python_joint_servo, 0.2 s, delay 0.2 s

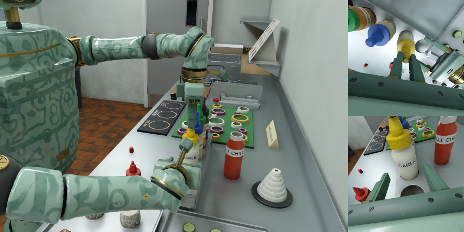R joints 80 30 -96 72 -31 51 -110, 550 -4 986, -1 95 -30, 100 0 -1, 72. L joints 102 12 -85 68 134 -120 -67, 551 52 1088, 0 -1 -100, 26 -97 1, 15. Torso joints 342. Base. Camera 666 -598 1387, -23 89 -39, 97 26 2
right.servo_j([1.404, 0.518, -1.671, 1.248, -0.536, 0.897, -1.923])
right.gripper.move(0.072)
left.servo_j([1.785, 0.207, -1.481, 1.193, 2.343, -2.102, -1.170])
left.gripper.move(0.015)
torso.move(0.342)
base.move(0.000, 0.000, 0.000)

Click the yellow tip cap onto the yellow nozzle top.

right.servo_j([1.406, 0.521, -1.671, 1.253, -0.536, 0.895, -1.920])
left.servo_j([1.807, 0.204, -1.484, 1.187, 2.377, -2.123, -1.159])
left.gripper.move(0.006)
